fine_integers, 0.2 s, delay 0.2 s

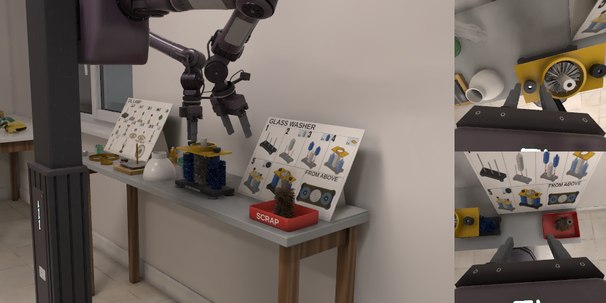R 366 -230 996, 43 0 -90, 1 -100 0, 71. L 446 125 926, 0 0 -100, -33 -94 0, 39. Base. Camera -641 -1403 1221, 62 76 -18, 77 -63 1
36645,-23021,99624,-30621,-141,-6906,7108,44561,12532,92599,-30961,5252,25,3857,0,0,0

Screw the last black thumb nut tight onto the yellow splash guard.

36637,-23028,99607,-30623,-143,-6906,7108,44473,12677,92586,-30269,-8344,72,3857,2,-2,0
